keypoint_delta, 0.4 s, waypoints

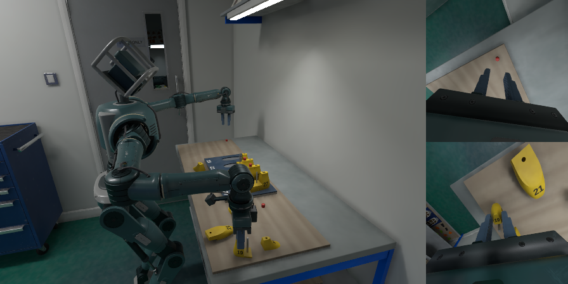R 61 517 544, 0 100 0, 1 0 100, 21. L 72 440 1522, 0 100 0, 89 0 -45, 31. Base. Camera 579, -1 35 94, 100 4 0

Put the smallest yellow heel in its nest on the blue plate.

R504447530500499511500499489 L501552501 B500500500
